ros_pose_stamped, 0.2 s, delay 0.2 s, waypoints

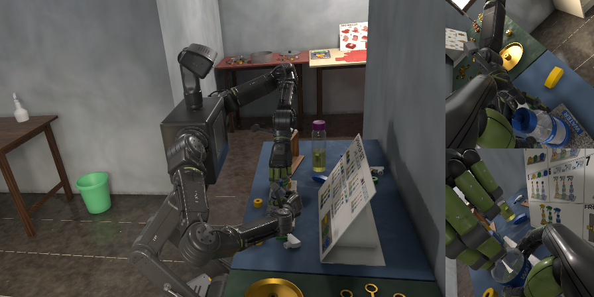R 313 -75 909, -52 78 -34, 83 55 0, 47, tips 15 14 124, 23 76 125, 6 76 125, -10 43 56, -22 42 51. L 308 -70 976, 1 1 -100, 12 99 1, 50, tips 15 -15 124, 24 -79 125, 7 -80 125, -10 -40 66, -21 -39 60. Base. Camera 408 -1219 1642, -22 89 -41, 98 19 -11
right_pose: {position: {x: 0.3132, y: -0.0747, z: 0.9089}, orientation: {x: -0.387, y: -0.723, z: -0.272, w: 0.504}}
right_gripper: {position: 0.0470}
right_thumb: {thumb_x: 0.0153, thumb_y: 0.0137, thumb_z: 0.1243}
right_index: {index_x: 0.0232, index_y: 0.0755, index_z: 0.1253}
right_middle: {middle_x: 0.0064, middle_y: 0.0758, middle_z: 0.1251}
right_ring: {ring_x: -0.0100, ring_y: 0.0433, ring_z: 0.0556}
right_little: {little_x: -0.0219, little_y: 0.0421, little_z: 0.0510}
left_pose: {position: {x: 0.3078, y: -0.0703, z: 0.9762}, orientation: {x: 0.058, y: 0.998, z: 0.007, w: 0.007}}
left_gripper: {position: 0.0500}
left_thumb: {thumb_x: 0.0152, thumb_y: -0.0145, thumb_z: 0.1239}
left_index: {index_x: 0.0238, index_y: -0.0793, index_z: 0.1252}
left_middle: {middle_x: 0.0067, middle_y: -0.0798, middle_z: 0.1248}
left_ring: {ring_x: -0.0098, ring_y: -0.0401, ring_z: 0.0661}
left_little: {little_x: -0.0211, little_y: -0.0386, little_z: 0.0599}
base: {forward: 0.0000, left: 0.0000, turn_left: 0.000}

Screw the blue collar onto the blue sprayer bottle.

right_pose: {position: {x: 0.3124, y: -0.0748, z: 0.9094}, orientation: {x: -0.387, y: -0.723, z: -0.271, w: 0.503}}
right_gripper: {position: 0.0319}
right_thumb: {thumb_x: 0.0173, thumb_y: 0.0386, thumb_z: 0.1194}
right_index: {index_x: 0.0219, index_y: 0.0632, index_z: 0.1231}
right_middle: {middle_x: 0.0061, middle_y: 0.0646, middle_z: 0.1222}
right_ring: {ring_x: -0.0101, ring_y: 0.0436, ring_z: 0.0553}
right_little: {little_x: -0.0212, little_y: 0.0413, little_z: 0.0513}
left_pose: {position: {x: 0.3058, y: -0.0702, z: 0.9763}, orientation: {x: -0.182, y: 0.983, z: 0.007, w: 0.003}}
left_gripper: {position: 0.0502}
left_thumb: {thumb_x: 0.0152, thumb_y: -0.0147, thumb_z: 0.1239}
left_index: {index_x: 0.0235, index_y: -0.0800, index_z: 0.1252}
left_ring: {ring_x: -0.0098, ring_y: -0.0400, ring_z: 0.0658}
left_little: {little_x: -0.0218, little_y: -0.0396, little_z: 0.0591}
base: {forward: -0.0001, left: -0.0002, turn_left: 0.001}
